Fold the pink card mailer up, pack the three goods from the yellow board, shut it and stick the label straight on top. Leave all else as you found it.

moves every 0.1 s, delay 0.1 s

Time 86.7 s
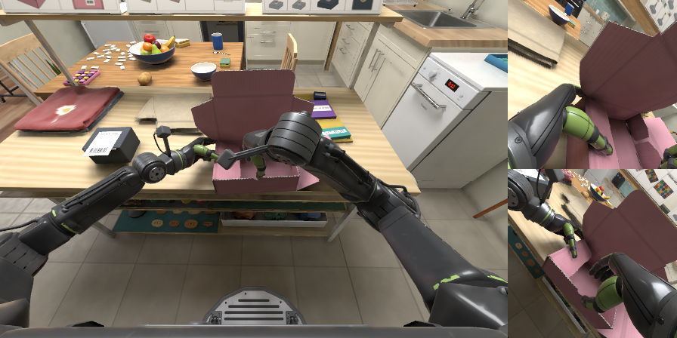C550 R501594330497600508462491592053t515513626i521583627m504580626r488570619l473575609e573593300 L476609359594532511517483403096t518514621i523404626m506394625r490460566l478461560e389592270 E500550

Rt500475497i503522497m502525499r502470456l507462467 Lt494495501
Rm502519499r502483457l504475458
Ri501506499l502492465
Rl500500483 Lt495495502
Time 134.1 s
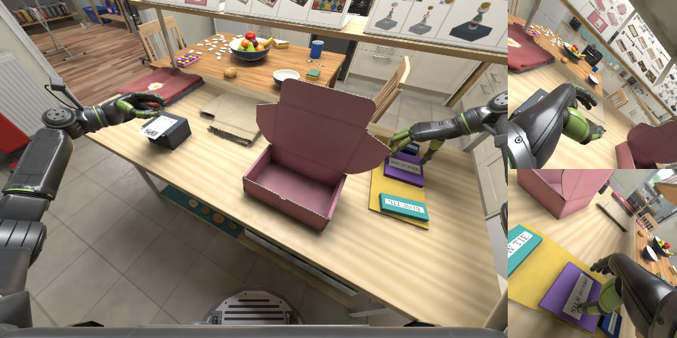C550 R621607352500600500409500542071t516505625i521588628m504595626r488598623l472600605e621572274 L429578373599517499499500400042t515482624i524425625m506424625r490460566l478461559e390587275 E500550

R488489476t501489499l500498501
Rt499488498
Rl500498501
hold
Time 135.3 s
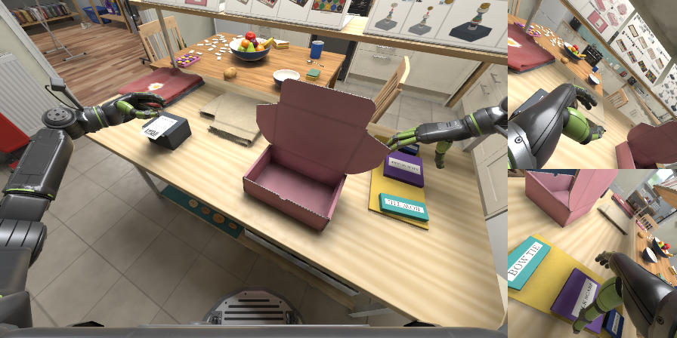C550 R621607349500600500409500543096t516475615i521619616m504620617r487619614l472614595e621572274 L429578373599517499499500400042t515482624i524425625m506424625r490460566l478461559e390587276 E500550

R508506508
R507508508
R504518505501501499500
R501527501
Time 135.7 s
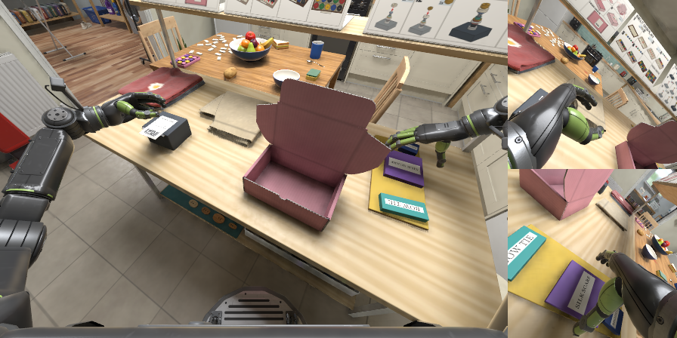C550 R625611353499600500410500543096t515474615i521619615m504621616r487621613l472617592e619572279 L429578373599517499499500400042t515482624i524425625m506424625r490460566l478461559e390587276 E500550

R500526499
R500519500500500500500
R499512499
R499508499
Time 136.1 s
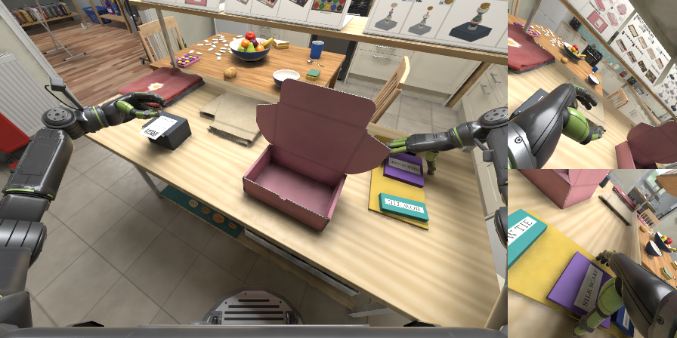C550 R625622353500600500410500544096t515474615i521619615m504621616r487621613l472617592e617575279 L429578373599517499499500400042t515482624i524425625m506424625r490460566l478461559e390587276 E500550

hold
Rm500499501
hold
hold
R499500499t500508505i500490507m500489508r500489508l500489509
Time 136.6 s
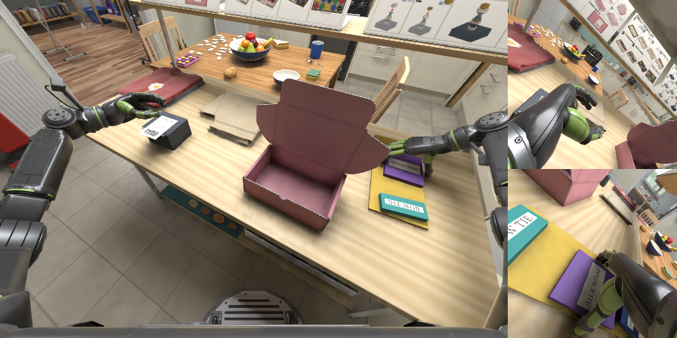C550 R625623353499600501410499544096t515473615i521619615m504621616r487621613l472617592e617575279 L429578373599517499499500400042t515482624i524425625m506424625r490460566l478461559e390587276 E500550

R499498499t500512507m500488508
R500498499t500511506i500488507m500487508r500488507l501489508
R501500498t500503502i500487505m500483505r500486503l501489507
R501500498t500494496i500487504m500482504r500487501
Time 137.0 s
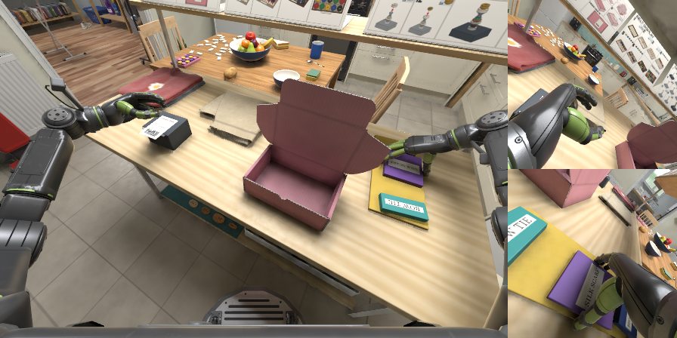C550 R625621353499600501410499544096t515481620i521609622m504617622r488608621l472605602e617575279 L429578373599517499499500400042t515482624i524425625m506424625r490460566l478461559e390587276 E500550

Rt500494495i500501500m500483503r500498500
R502501498r500503500
hold
hold
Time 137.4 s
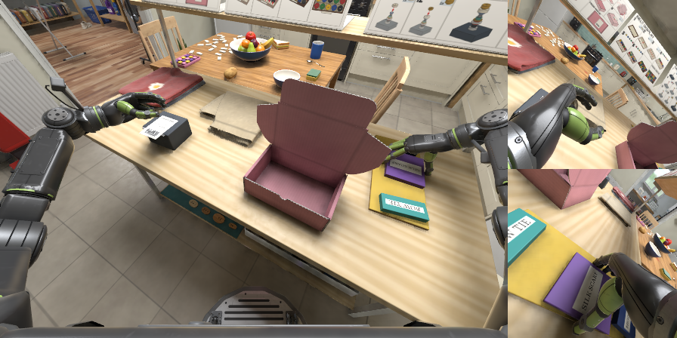C550 R625621353499600501410498544096t515474615i522608623m504608624r487604621l472598606e617575279 L429578373599517499499500400042t515482624i524425625m506424625r490460566l478461559e390587276 E500550

Rt500498499m500490502
Rt500496498
Rt500504502i499493502m500499500r500498500l500504498
Rt500515507i499487504m500496501r500497501
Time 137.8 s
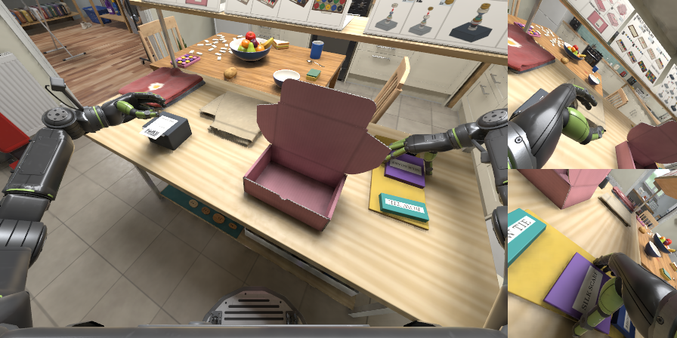C550 R625621353499600501410498544096t515472614i521609623m504607624r487604621l472598606e618575279 L429578373599517499499500400042t515482624i524425625m506424625r490460566l478461559e390587276 E500550

Rt501524509i499483504m500493501r500495501
Rm500491502
R500502498499500500500t501520506i500484504m500489503l500498501
R500502499500500501500i500482504m500489503r500496501
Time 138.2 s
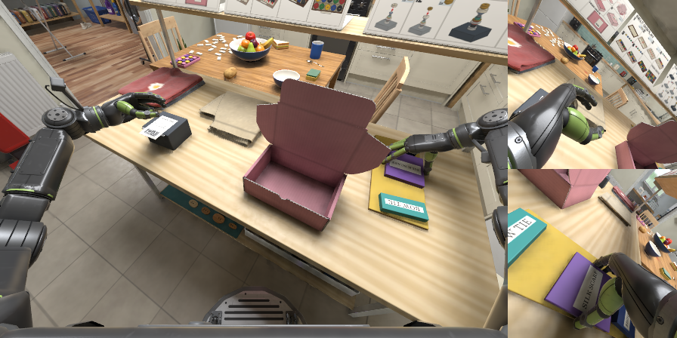C550 R625620353499600501410499544096t516482619i521604625m504607624r487602622l472602604e617575279 L429578373599517499499500400042t515482624i524425625m506424625r490460566l478461559e390587276 E500550

R500502499500500501500t500516504m500490502
R500502499500500501500i499480504m500493501r500495501
hold
hold
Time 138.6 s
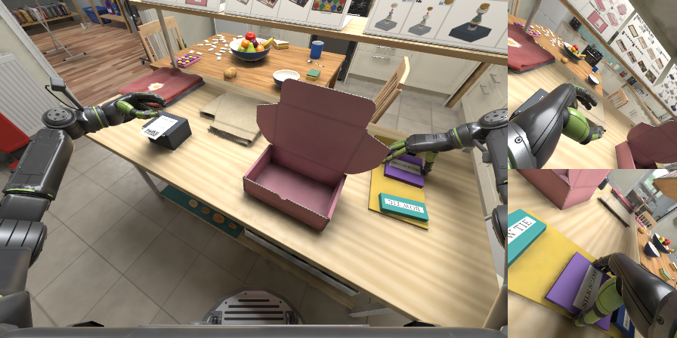C550 R625620353498600501410497544096t516484621i521604625m504603626r487602622l472600605e617575280 L429578373599517499499500400042t515482624i524425625m506424625r490460566l478461559e390587276 E500550

hold
R499495498t498514502i499479504
R500485498
R500472498 L500499499
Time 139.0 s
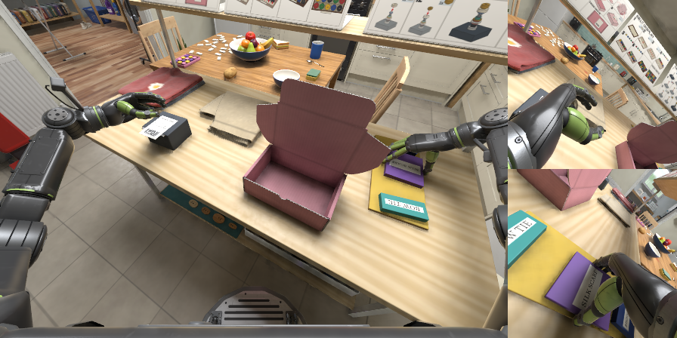C550 R625618353498600501410498544096t517484621i521604625m504603626r487602622l472600605e617574279 L429578373599517499499500400042t515482624i524425625m506424625r490460566l478461559e390587276 E500550

R498464495
R492466484
R486472473t496513502i500478504r501494501
R481480461500501500500e525499451
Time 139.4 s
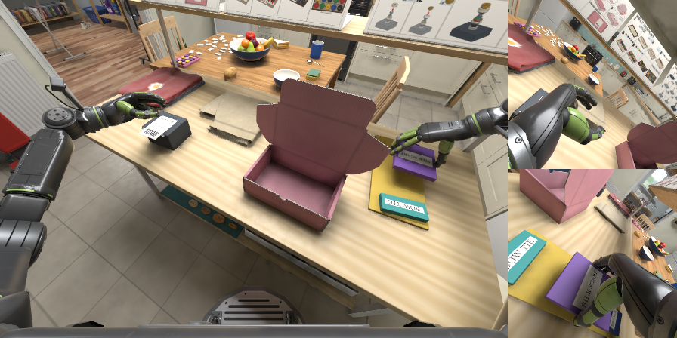C550 R622605347498600502410497544096t516484621i521604625m504602626r487601622l472600605e623573271 L429578373599517499499500400042t515482624i524425625m506424625r490460566l478461559e390587276 E500550

R476485453500502500500
R475488454
R476489459500501501500e519460449
R477490462
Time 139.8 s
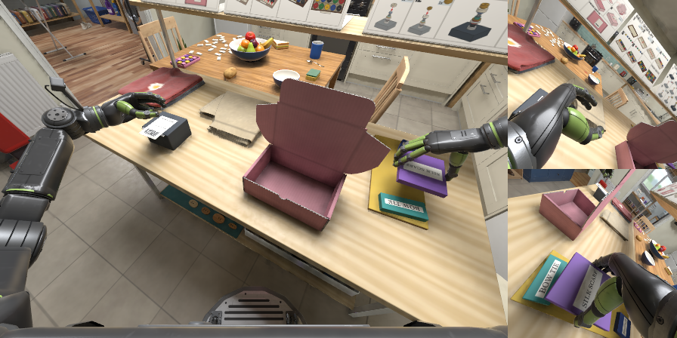C550 R612600329499600502411498546096t515483620i522603625m504602626r488601622l472600605e633563247 L429578373599517499499500400042t515482624i524425625m506424625r490460566l478461559e390587276 E500550

R477490462t498512502i499479504m500497500e506417459
R477491462500501501500e496424466
R477490460500503501500e489439468
R469492458
